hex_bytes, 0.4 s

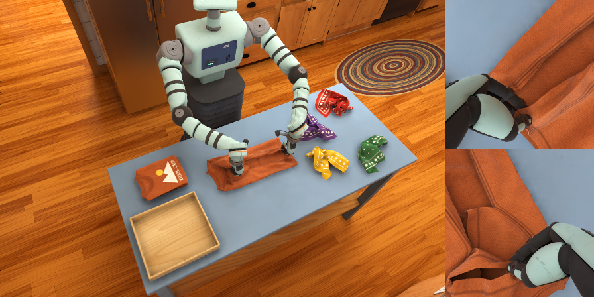R 82 1210 722, -37 79 49, 48 61 -63, 0, tips 15 39 102, 16 47 105, 3 41 102. L 335 1213 842, -26 79 55, -34 -61 71, 0, tips 14 -38 101, 18 -48 105, 3 -45 103. Base. Camera 2098, 2 82 57, 100 -3 0

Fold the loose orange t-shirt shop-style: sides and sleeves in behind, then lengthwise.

7EE8097F5800800800FFF800800800800800800800800800800800800800800800FFF800800800800800800800800800800800800
